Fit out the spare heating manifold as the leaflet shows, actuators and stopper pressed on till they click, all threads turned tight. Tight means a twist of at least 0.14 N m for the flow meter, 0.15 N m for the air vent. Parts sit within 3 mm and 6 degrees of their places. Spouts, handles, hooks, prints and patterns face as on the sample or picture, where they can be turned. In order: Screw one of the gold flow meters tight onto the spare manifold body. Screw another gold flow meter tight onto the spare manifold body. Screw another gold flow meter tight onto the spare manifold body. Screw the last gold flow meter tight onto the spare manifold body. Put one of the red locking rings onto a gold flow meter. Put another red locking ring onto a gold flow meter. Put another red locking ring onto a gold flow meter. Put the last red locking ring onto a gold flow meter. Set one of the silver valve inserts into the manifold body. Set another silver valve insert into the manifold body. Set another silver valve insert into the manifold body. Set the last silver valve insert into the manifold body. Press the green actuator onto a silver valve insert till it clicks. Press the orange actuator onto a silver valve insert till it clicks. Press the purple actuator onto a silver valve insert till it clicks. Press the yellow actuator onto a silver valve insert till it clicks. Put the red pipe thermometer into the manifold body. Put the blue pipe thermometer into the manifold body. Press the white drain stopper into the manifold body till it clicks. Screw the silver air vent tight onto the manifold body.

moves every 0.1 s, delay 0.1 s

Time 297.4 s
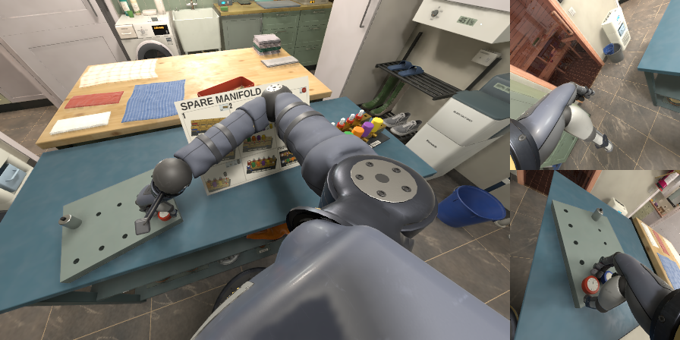C552 R432620301500600500402500520043t515518624i524575625m507575625r490541566l478539560e515563353 L359572175500600500596500473096t515512623i521394624m504394625r487393622l472396602e446520118 E455552

R500502500t500504500i500495500m500495500
Ri500495500m500495500
Rt500504500i500495500m500495500
Rt501500500i500499500m500499500
Rt501508499i499497499m499497499r500500499l501500499
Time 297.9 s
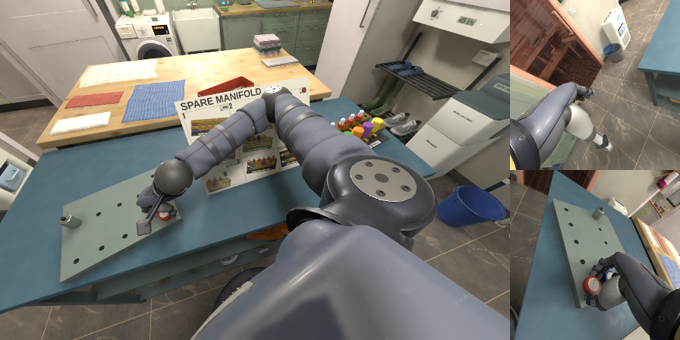C552 R432621301500600500402500520034t515521624i524569626m507570626r490541566l478539560e515564353 L359572175500600500596500473096t515512623i521394624m504394625r488393622l472396602e446520119 E455552

R500499500t501515497i499494498m499494498r500500497l501500497
R500494500t501515496i499493498
R500487501t501515496i499491498m500492497r500500497l501500497
R504478503t501514497r500500497
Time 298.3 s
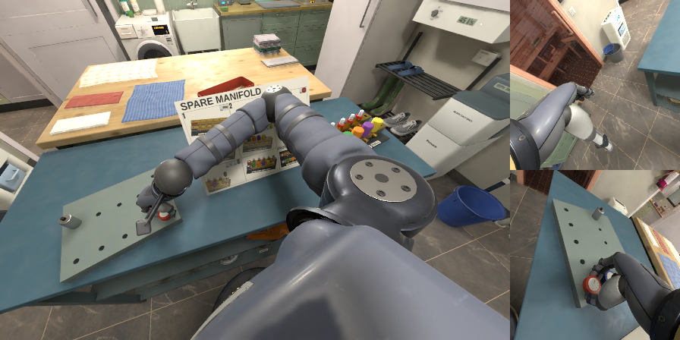C552 R432620301500600500402500520031t515523624i524569625m506569625r490540563l479539557e515564353 L359572175500600500596500473096t515512623i521394624m504394625r488393622l472396602e446520118 E455552

R509472506500499500500l501500498
R521471514500497500500r500500497l500500498
R534475523500496500500
R541478528500495500500t501516496r500501497l500500498e559481506
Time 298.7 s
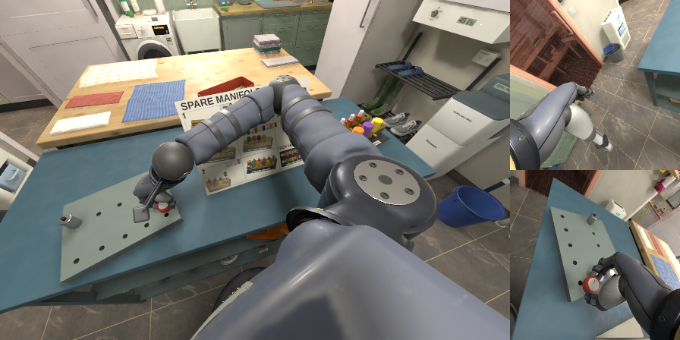C552 R437610305500600500402500518031t515522624i524568625m506568625r490540560l479539555e521558355 L359572175500600500596500473096t515512623i521394624m504394625r488393622l472396602e446520119 E455552

R542480529500495500500t501519496i499491498m500492498l500501498
R542481528500495500500t501521495i499490498m500491497r500501498
R542482528500495500500t501522494i499489497m500490496l500501499
R542483529500495499500r500501499l500501499
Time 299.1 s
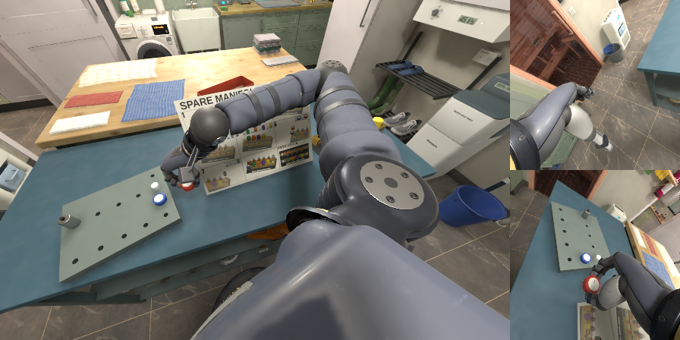C552 R455600317500600500401499511031t515523624i524569625m506569625r490541557l478540552e549551356 L359571175500600500596500473096t515512623i521394624m504394625r487393622l472396602e446520118 E455552

R542484530500495499500
R542484529499495500500
R543484529500495500500t503521494r499501499
R544485528500496499500
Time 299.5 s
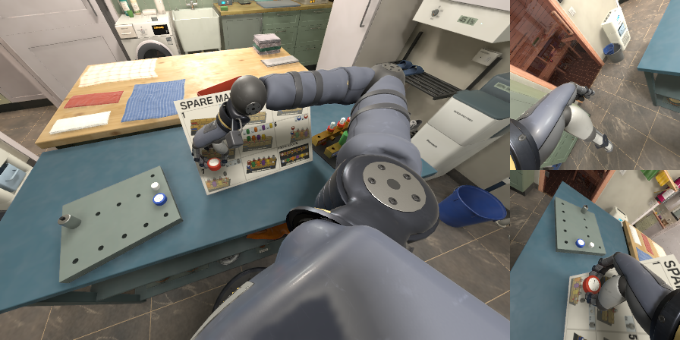C552 R473593329500600500400500504030t514523624i524568625m507569625r490542556l478541551e575550347 L359571175500600500596500473096t515512623i521394624m504394625r488393622l472396602e446520118 E455552

R545486526500497499500
R546488524
R547489522
R549489520500501499500
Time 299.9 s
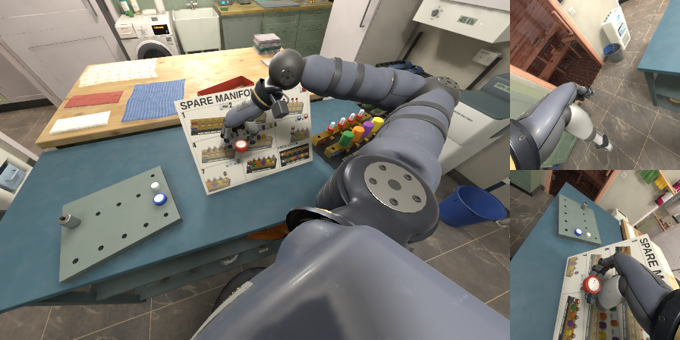C552 R493587341500600500400500499030t515523624i524568625m507569625r489543556l478541551e595551333 L359571175500600500596500473096t515512623i521394624m504394625r487393622l472396602e446520118 E455552

R549489519500502499500e526507465
R549488519500504500500e522510467
R549489519500505500500e517509470
R549489518500505499500
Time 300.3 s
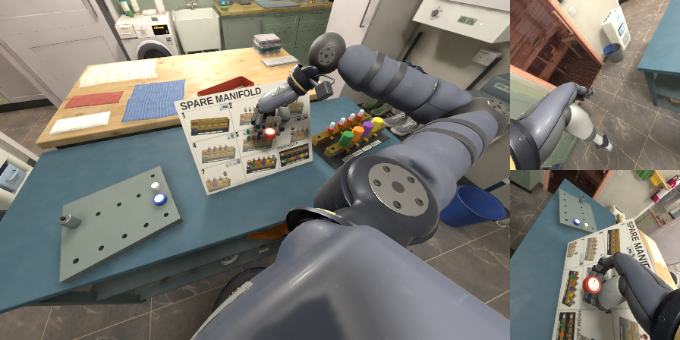C552 R514582349499600500400499503030t515523624i524568625m507569625r489543556l478541551e607554317 L359571175500600500596500473096t515512623i521394624m504394625r487393622l472396602e446520118 E455552

R549490518500505499500
R549491520500506499500
R549492521500506499500e507505483
R548495523500506499500e504505489
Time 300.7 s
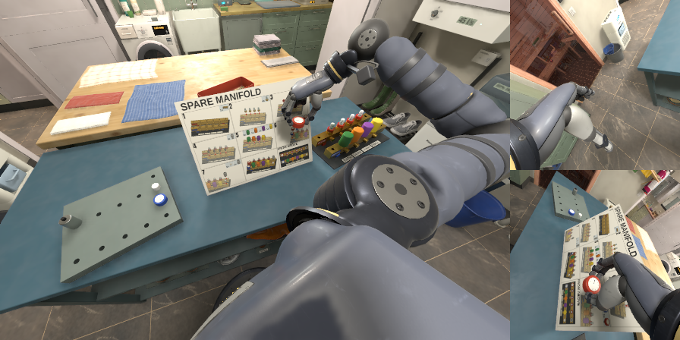C552 R535578358500600500401500511030t515523624i524568625m507569625r489543556l478541551e612557306 L359572175500600500596500473096t515512623i521394624m504394625r487393622l472396602e446520118 E455552

R547499526500506500500e502502494
R545503530500505500500e500500500
R541508532500504499500
R533518533500504499500
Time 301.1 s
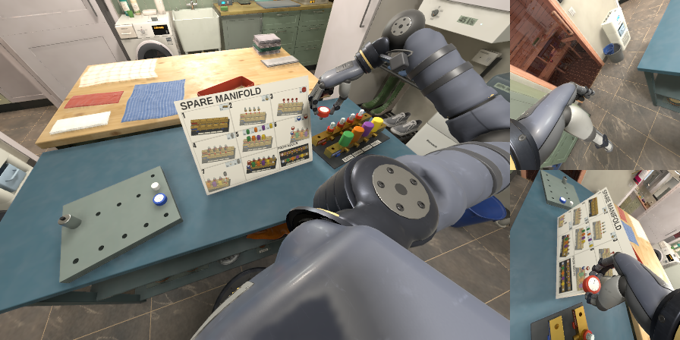C552 R556577369499600500402499519030t515523624i524568625m507569625r489543556l478541551e614558303 L359571175500600500596500473096t515512623i521394624m504394625r488393622l472396602e446520118 E455552

R524528532500503499500
R511537525
R501542515501501499500
R497540506
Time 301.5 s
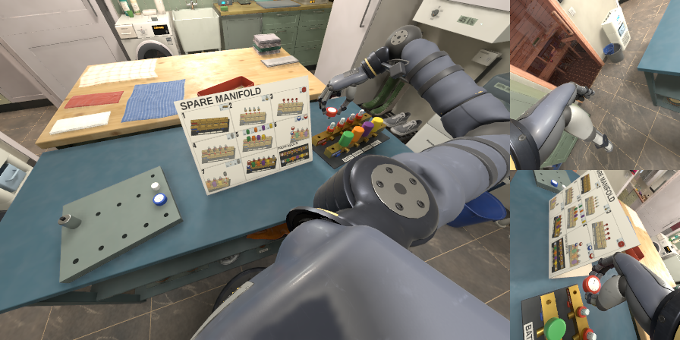C552 R567586381500600499403500523030t515523624i524568625m507569625r489543556l478541551e612557306 L359571175500600500596500473096t515512623i521394624m504394625r488393622l472396602e446520118 E455552

R499534501e500508498
R499527500e500507498
R499522500
R500516500t502518496i498490498m500492498
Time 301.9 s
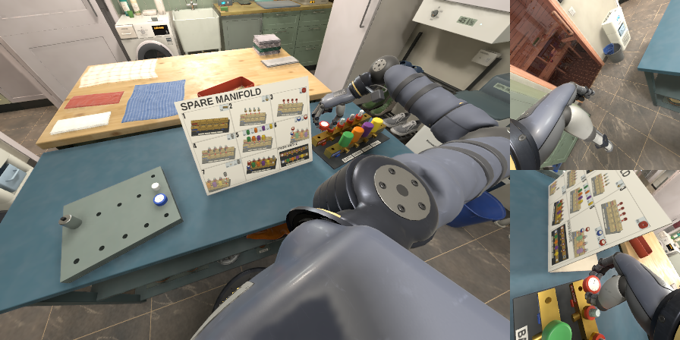C552 R566604383500600500403500524030t515523624i524568625m507569625r489543556l478541551e612560306 L359572175500600500596500473096t515512623i521394624m504394625r488393622l472396602e446520119 E455552

R500510500t502515497i498492498m500493498
R500505500
R500503499
hold
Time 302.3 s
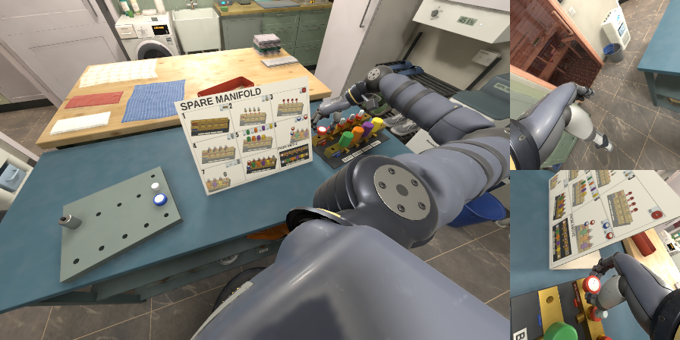C552 R566609383500600500403500524031t515523624i524568625m507569625r489543556l478541551e612560306 L359572175500600500596500473096t515512623i521394624m504394625r488393622l472396602e446520118 E455552

hold
hold
R499501500500501500500
R499502500
R500503500
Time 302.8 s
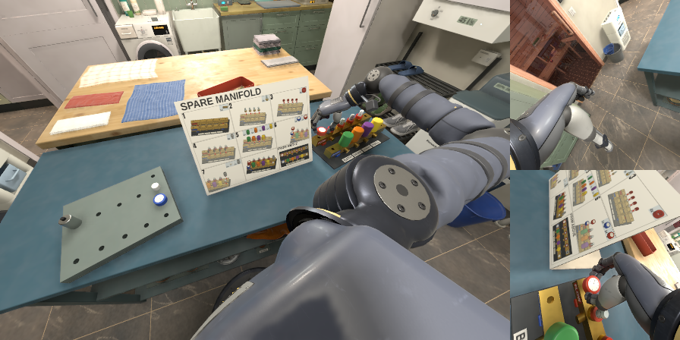C552 R566610383500600500403500525031t515523624i524568625m507569625r489543556l478541551e612560305 L359572175500600500596500473096t515512623i521394624m504394625r487393622l472396602e446520118 E455552

R500505500
R500506500
R500505499
R500504499t502517496
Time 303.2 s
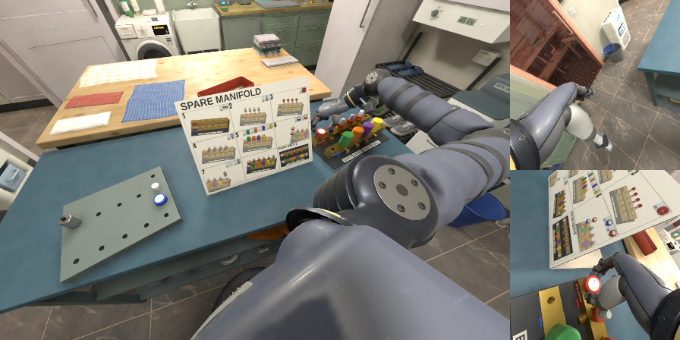C552 R566611383500600500403500525031t515522624i524568625m507569625r489543556l478541551e612560305 L359572175500600500596500473096t515512623i521394624m504394625r487393622l472396602e446520118 E455552

Rt502519496i499490498m499492498
Rt502521494i499489497m499491497
Rt502522494
R501503500t503525492i498487496m500489496
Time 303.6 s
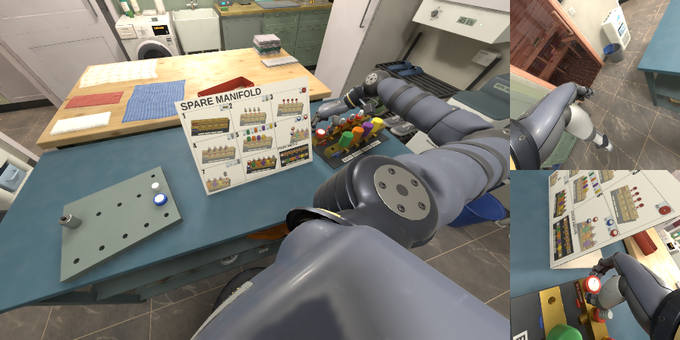C552 R566612383500600501403500525031t515523624i524568625m506568625r489543556l478541551e612560305 L359572175500600500596500473096t515512623i521394624m504394625r487393622l472396602e446520119 E455552

R501506500t503528491i498486496m500488496
R501509500
R501508500i498485496m500487496
hold
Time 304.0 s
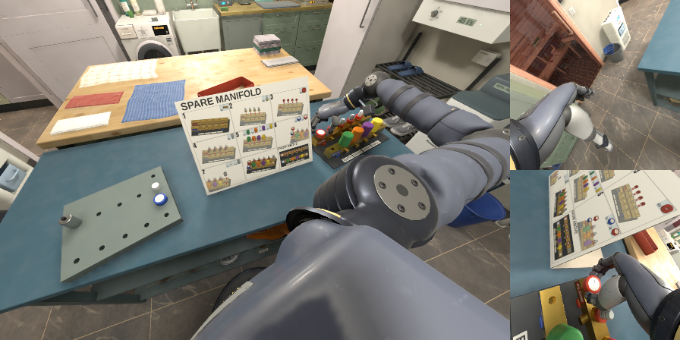C552 R566613383500600501403500525030t515523624i524568625m506568625r489543556l478541551e613560306 L359572175500600500596500473096t515512623i521394624m504394625r488393622l472396602e446520119 E455552

hold
R501509500
R501513500
R501514500
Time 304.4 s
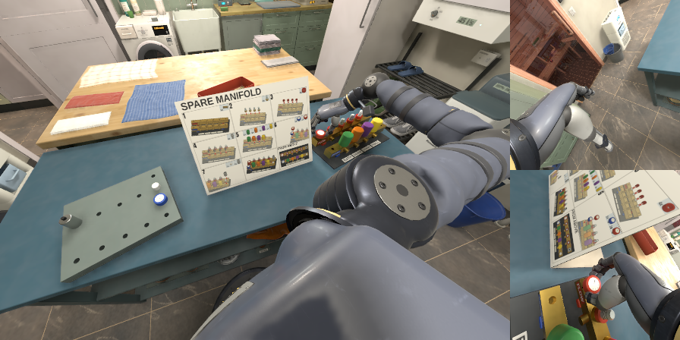C552 R566614383500600501403500525030t515523624i524568625m507568625r489543556l478541551e612560306 L359572175500600500596500473096t515512623i521394624m504394625r487393622l472396602e446520119 E455552

R501513500
R501510500
Rt502522494i498489497m499491497
R501505500t501508499i500497499m500497499
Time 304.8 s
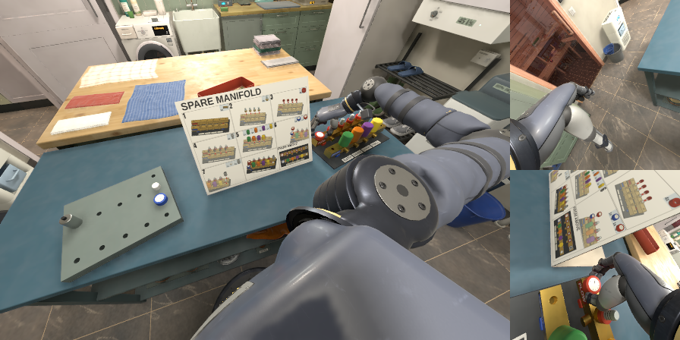C552 R566616384500600501403499525030t514523624i524568625m507568625r489543556l478541551e612561306 L359572175500600500596500473096t515512623i521394624m504394625r487393622l472396602e446520119 E455552

R500500501t501500500i500501500m500501500
R500499501t501498500i500502500m501502500
R500498500t500498500i500503500m500503500
R500492500t500497500i500504500m500504500
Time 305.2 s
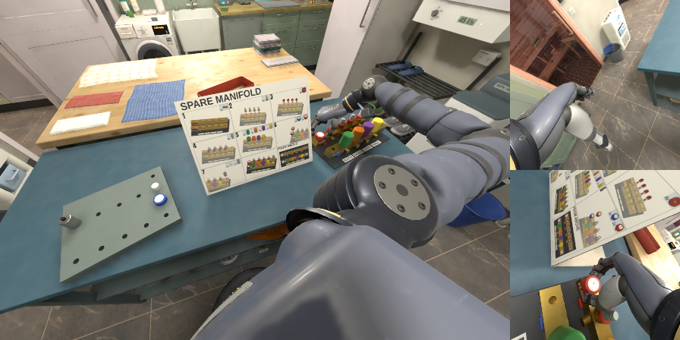C552 R566615383500600500403500525034t515520624i524569625m507570625r489543556l478541551e612560305 L359572175500600500596500473096t515512623i521394624m504394625r488393622l472396602e446520118 E455552

R501485500t500493500i500509500m500509500r500500503l500499502
R507478502t500495500r500499504l501498505
R514471503500499500500r500498507l501499504
R517463498500496500500r500499504
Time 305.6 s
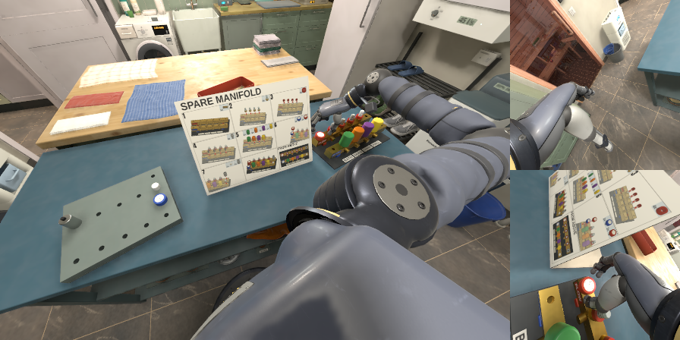C552 R567609383500600500403500525048t515515624i524578625m507578625r490542558l478540554e613559305 L359572175500600500596500473096t515512623i521394624m504394625r488393622l472396602e446520118 E455552

R514458489500493500500r500501503l500500502e501500498
R501460476499491500500r500500502
R486465466499490500500r500500502l500500502
R475472461500490500500
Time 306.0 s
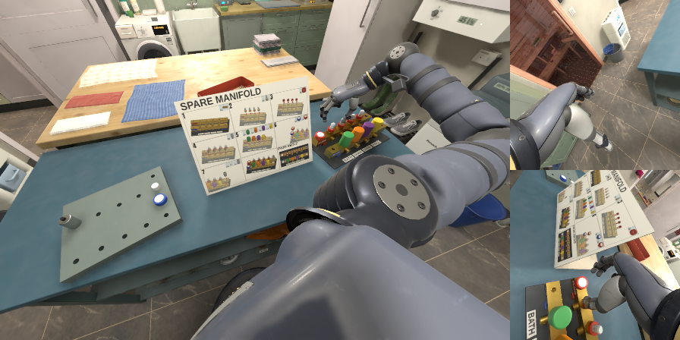C552 R572593379500600500401500516050t515514624i524579625m507579625r490541563l478540557e613559303 L359572175500600500596500473096t515512623i521394624m504394625r488393622l472396602e445520118 E455552

R469478461500491500500r500500502l501500502
R463483463499490500500
R459486466499490500500r500499501e500503500
R455491470499490500500
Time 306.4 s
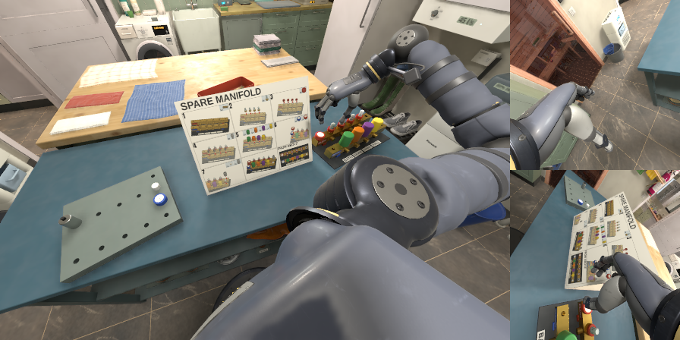C552 R559582362500600501400500501050t515514624i524579625m507579625r490541566l479540559e615558298 L359572175500600500596500473096t515512623i521394624m504394625r488393622l472396602e446520119 E455552

R453495473499490501500l500499500
R451498476499490501500
R449500479500490501500
R448503482500490501500
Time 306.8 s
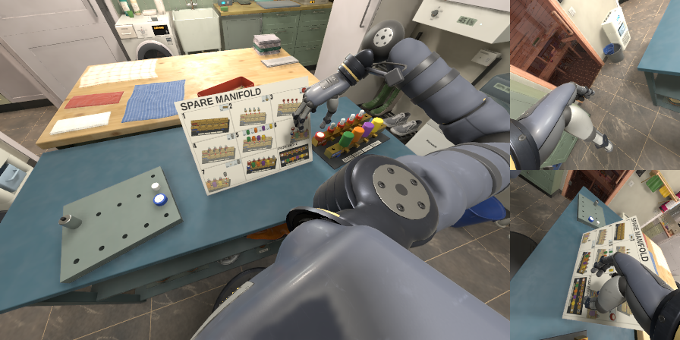C552 R539579350501600500401501486050t515514624i524579625m507579625r490540566l478539559e613558303 L359572175500600500596500473096t515512623i521394624m504394625r488393622l472396602e446520118 E455552

R447506484499490500500
R447507486499490500500
R447508487500491501500
R447508487500493501500
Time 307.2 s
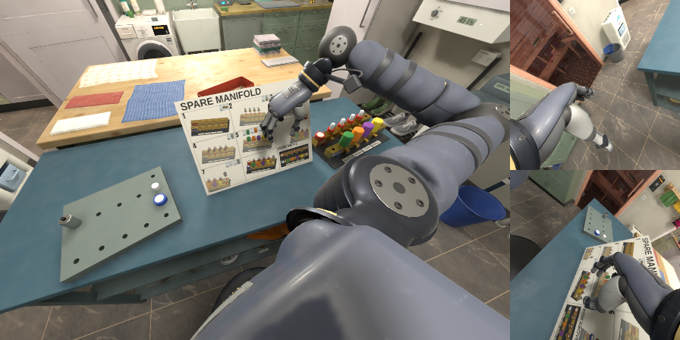C552 R519581344501600500404501473050t515514624i524579625m507579625r490540566l478539559e606554319 L359572175500600500596500473096t515512623i521394624m504394625r488393622l472396602e446520118 E455552

R448508485500494501500
R449509483
R450509481
R453509482500505501500
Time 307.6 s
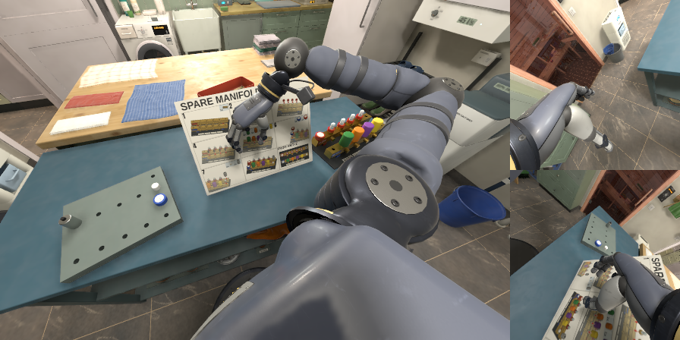C552 R494585336501600500407500463050t515514624i524579625m507579625r490540566l478539559e592550336 L359572175500600500596500473096t515512623i521394624m504394625r487393622l472396602e446520118 E455552

R456510485501508501500e463495524
R454512486e458492524
R451512485e451496525
R449513486500499500500e444497522
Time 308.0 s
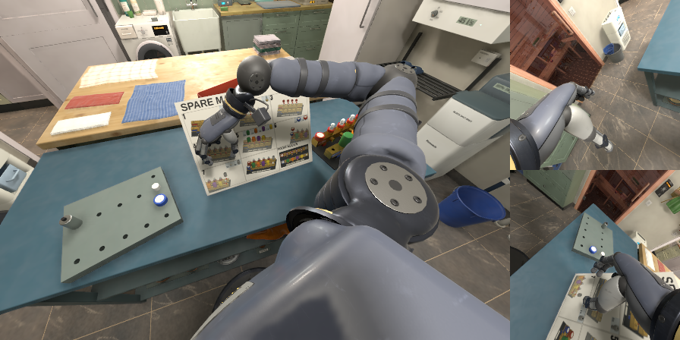C552 R476589330500600500405500469050t515514624i524579625m507579625r490540566l478539559e574549348 L359572175500600500596500473096t515512623i521394624m504394625r488393622l472396602e446520118 E455552

R448514486500498500500e442498518
R449514486500497501500
R450514485500497501500
R453514486500497501500
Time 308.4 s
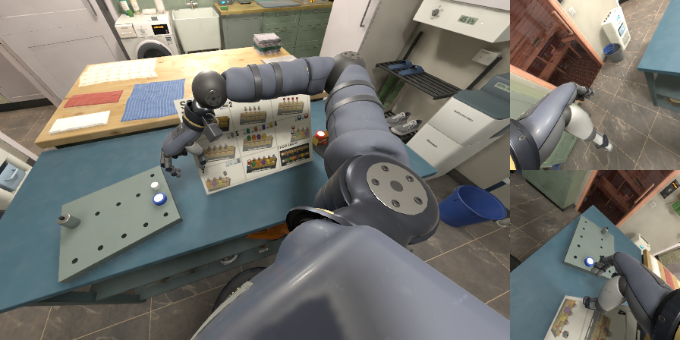C552 R452594322501600500406501466050t515514624i524579625m507579625r490540566l478539559e550546356 L359571175500600500596500473096t515512623i521394624m504394625r488393622l472396602e446520118 E455552

R456514487501497501500
R461513490501497501500
R467513492
R476513493500499501500
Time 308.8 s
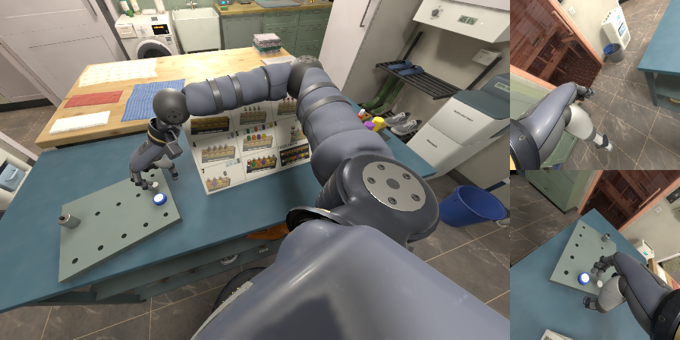C552 R434600316500600500408500462050t515514624i524579625m507579625r490540566l478539559e528549356 L359571175500600500596500473096t515512623i521394624m504394625r488393622l472396602e446520118 E455552

R484513495500499500500
R492511498500499500500e490501498
R497509500e496500499
R500505501e500501500
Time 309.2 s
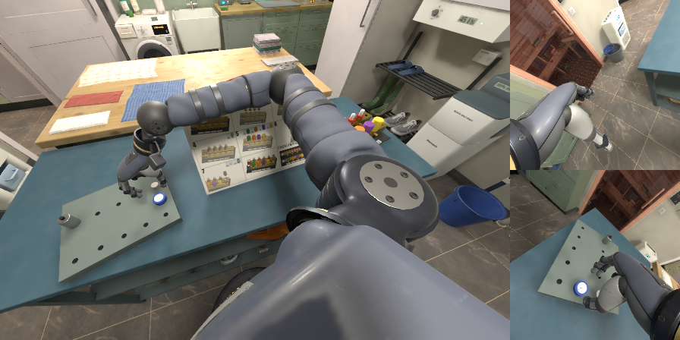C552 R425606313501600500408501460050t515514624i524579625m507579625r490540566l478539559e519552355 L359571175500600500596500473096t515512623i521394624m504394625r488393622l472396602e446520118 E455552

R501502500e501503500
hold
hold
R500505500
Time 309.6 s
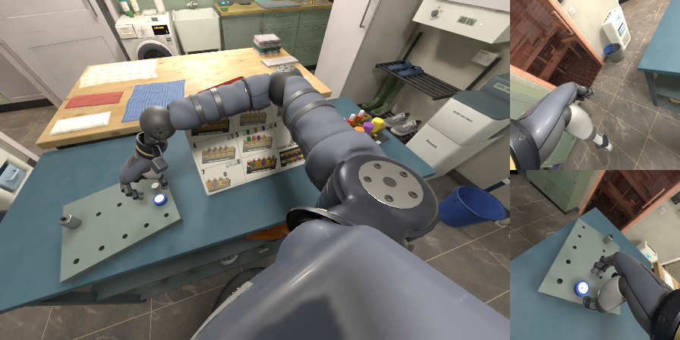C552 R424608314500600500408500460050t515514624i524579625m507579625r490540566l478539559e519553355 L359572175500600500596500473096t515512623i521394624m504394625r488393622l472396602e446520118 E455552

R500511500
R500517500
R500520500
R500520500
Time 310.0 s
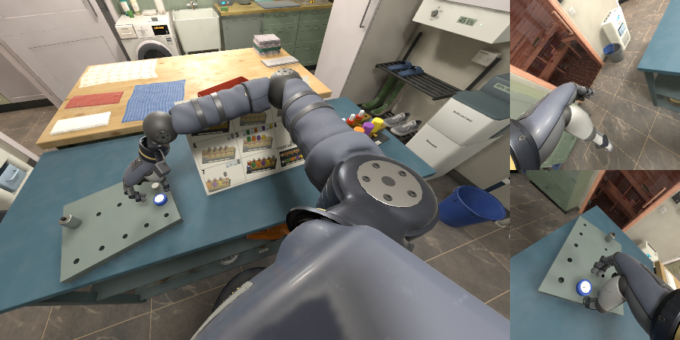C552 R424613314500600500408500460050t515514624i524579625m507579625r490540566l478539559e519555355 L359572175500600500596500473096t515512623i521394624m504394625r488393622l472396602e446520118 E455552

R501517500t500504500i500496500m499496500
R500512500t500505500i500495500m499495500
R500508500t500505500i500495500m500495500
R500504500t500504500i500495500m500495500
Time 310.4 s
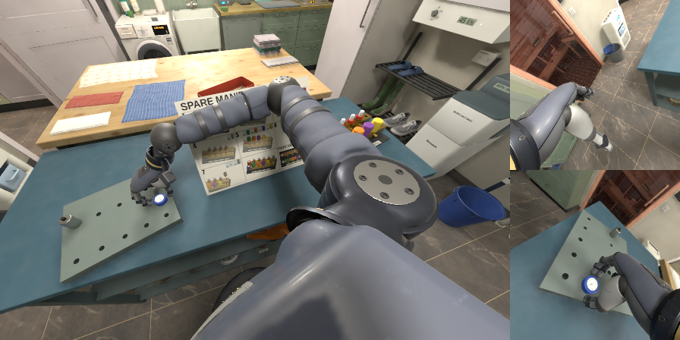C552 R424620314500600500408500460044t515517624i524576625m506576625r490540566l478539559e519559354 L359572175500600500596500473096t515512623i521394624m504394625r488393622l472396602e446520118 E455552

Rt500504500i500496500m500495500
Rt500504500i500496500m500495500
R500500500t500504500i500496500m500495500
Rt500499500i500496500m501500500
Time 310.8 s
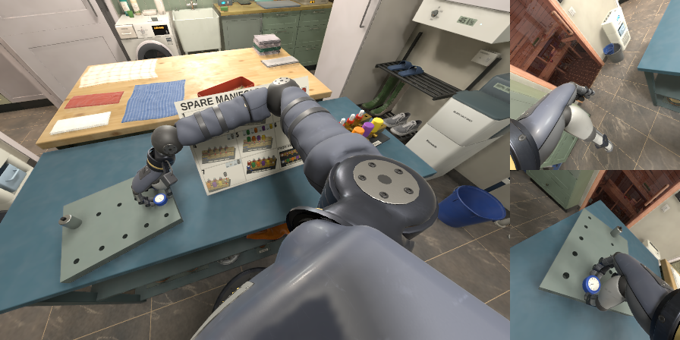C552 R424621314500600500408500460035t515521624i524571625m506570625r490540566l478539559e519560354 L359572175500600500596500473096t515512623i521394624m504394625r488393622l472396602e446520118 E455552

Rt500505499i499499500m500498499
R500501500500503500500t501514497i499496499m500494498r500500498l501501498
R501501500500515500500t502522495i499492498m499490497r500500497
R501501500500528500500t502521495i499491498r500500497l501501497
